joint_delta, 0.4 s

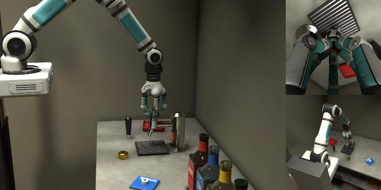R joints 4 40 104 0 36 -94, 589 -33 164, 0 0 -100, -1 100 0, 19, tips 0 -17 147, 16 -5 147, 11 15 147, -10 14 146, -16 -5 146. Torso joints 786. Camera 264 -1392 623, 19 95 -26, 98 -20 0

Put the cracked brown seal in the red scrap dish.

R500463506500531500485t500510494i485505491m491486491r509487491l514505492
